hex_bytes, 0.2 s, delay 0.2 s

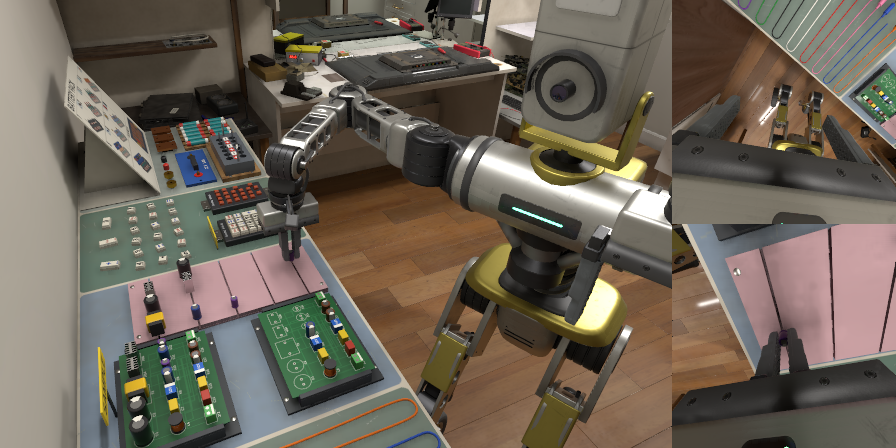R -92 610 774, 0 100 0, -92 0 -40, 11. L 265 313 275, 0 100 0, -75 0 66, 110. Base. Camera 639, 0 57 82, 100 0 0

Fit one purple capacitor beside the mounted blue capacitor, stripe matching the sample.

A228797B5800800800FF2800800800800800800000800800800
